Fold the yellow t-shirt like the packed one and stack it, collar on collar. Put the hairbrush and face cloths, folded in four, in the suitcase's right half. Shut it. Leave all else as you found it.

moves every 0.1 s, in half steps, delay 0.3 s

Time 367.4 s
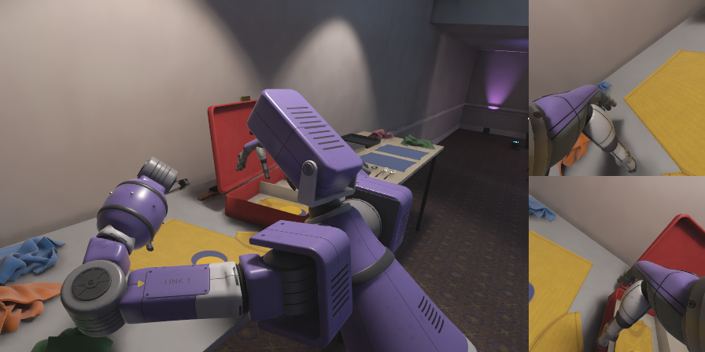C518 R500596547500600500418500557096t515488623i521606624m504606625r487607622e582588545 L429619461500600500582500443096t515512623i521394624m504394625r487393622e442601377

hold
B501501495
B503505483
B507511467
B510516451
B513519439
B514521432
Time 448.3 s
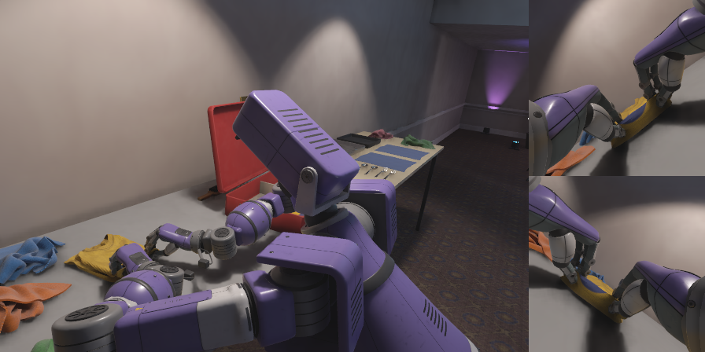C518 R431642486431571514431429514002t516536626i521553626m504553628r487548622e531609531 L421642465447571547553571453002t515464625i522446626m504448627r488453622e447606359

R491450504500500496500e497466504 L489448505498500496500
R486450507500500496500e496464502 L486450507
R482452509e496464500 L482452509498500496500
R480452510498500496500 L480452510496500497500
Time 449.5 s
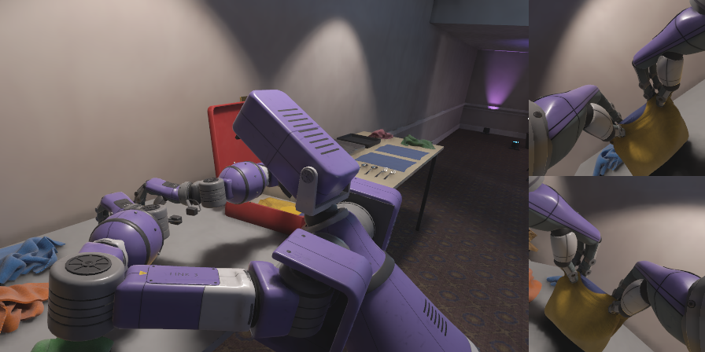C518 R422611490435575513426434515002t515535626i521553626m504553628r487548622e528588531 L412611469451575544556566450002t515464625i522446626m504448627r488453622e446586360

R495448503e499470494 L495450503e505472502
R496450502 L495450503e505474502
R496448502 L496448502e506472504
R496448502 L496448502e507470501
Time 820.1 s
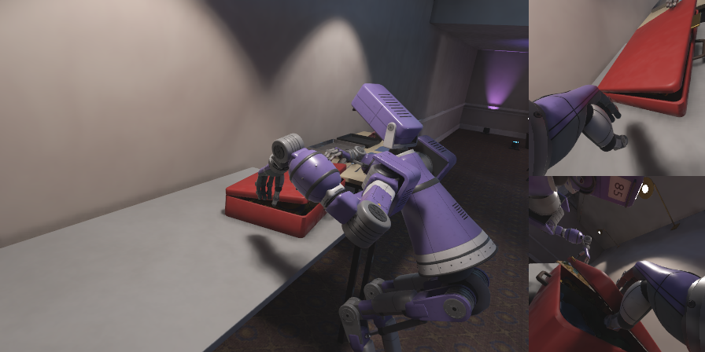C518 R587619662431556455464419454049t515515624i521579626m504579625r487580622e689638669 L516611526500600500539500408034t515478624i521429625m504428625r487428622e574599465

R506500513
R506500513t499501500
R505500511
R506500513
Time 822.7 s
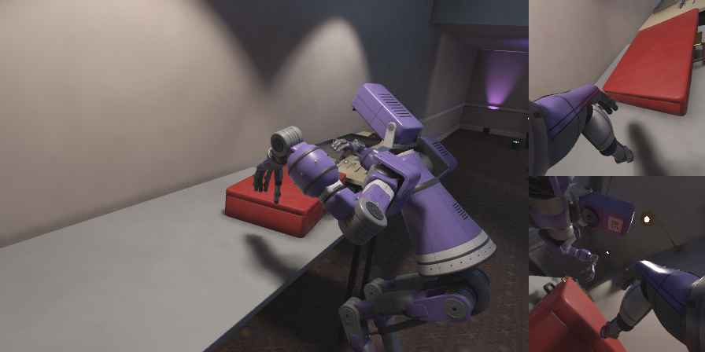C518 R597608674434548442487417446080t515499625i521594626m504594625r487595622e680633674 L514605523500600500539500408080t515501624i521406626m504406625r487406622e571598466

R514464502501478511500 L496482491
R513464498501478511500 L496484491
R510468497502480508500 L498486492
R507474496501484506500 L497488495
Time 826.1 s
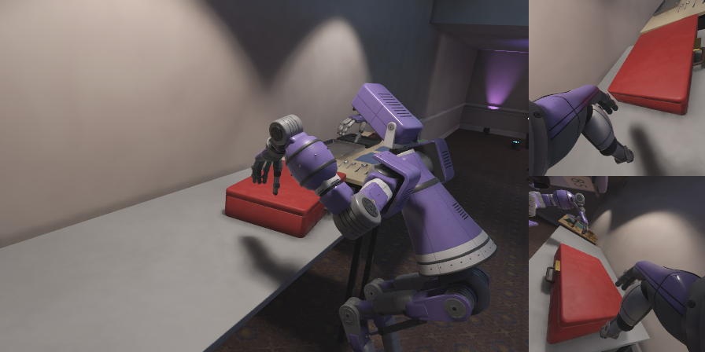C518 R609585677465592484416462461080t515499625i521594626m504594625r487595622e697600681 L513597519500600500539500408080t515501624i521406626m504406625r487406622e568595468

hold
hold
R500500500500500500500
hold
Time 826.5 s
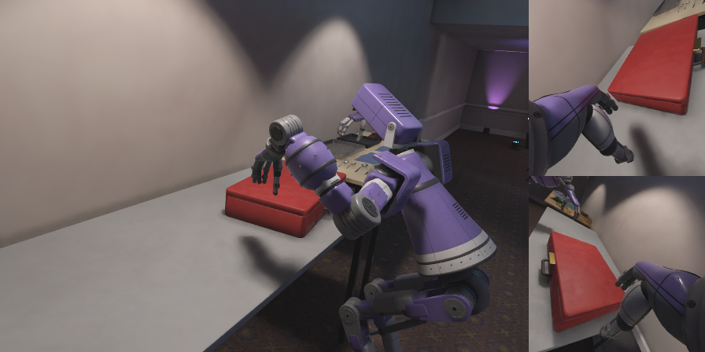C518 R610584677474596492408473471080t515499625i521594626m504594625r487595622e695596682 L513597519500600500539500408080t515501624i521406626m504406625r487406622e568595468

hold
hold
hold
hold
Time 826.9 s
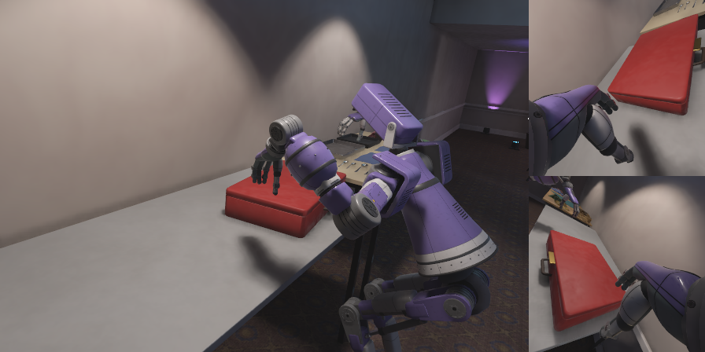C518 R610584677475596492408474472080t515499625i521594626m504594625r487595622e695596682 L513597519500600500539500408080t515501624i521406626m504406625r487406622e568595468

hold
hold
hold
hold
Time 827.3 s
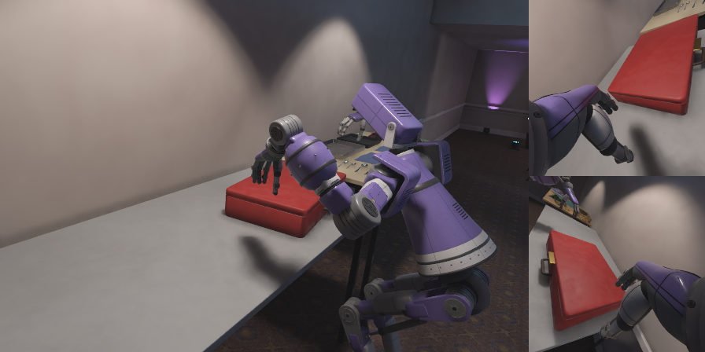C518 R610584677475596492408474472080t515499625i521594626m504594625r487595622e695596682 L513597519500600500539500408080t515501624i521406626m504406625r487406622e568595468

done
